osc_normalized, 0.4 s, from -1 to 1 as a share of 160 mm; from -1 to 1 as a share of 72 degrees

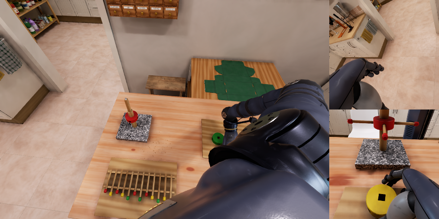R 103 -513 27, -48 -27 -84, -49 87 0, 78, tips 15 0 125, 24 93 126, 7 93 126, -10 40 66, -21 39 60. L 497 384 507, 0 0 -100, -100 0 0, 96, tips 15 12 123, 21 -106 124, 4 -106 125, -13 -107 122, -28 -104 102. Base. Head -35 53. Camera 110 -43 769, 49 -35 -80, -58 -81 0

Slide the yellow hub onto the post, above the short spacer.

[0.000, 0.000, 0.000, 0.000, 0.000, 0.000, -0.46, 0.000, 0.024, 0.000, 0.000, -0.025, 0.000, 0.000, -0.032, 0.000, 0.000, 0.000, 0.000, 0.000, 0.000, 0.000, 0.000, 0.000, 0.000, 0.000, 0.000, 0.000, -1.00, 0.000, 0.000, 0.000, 0.000, 0.000, 0.000, 0.000, 0.000, 0.000, 0.000, 0.000, 0.000, 0.000, 0.000, 0.000, 0.000, 0.000, 0.000, 0.000, 0.000]
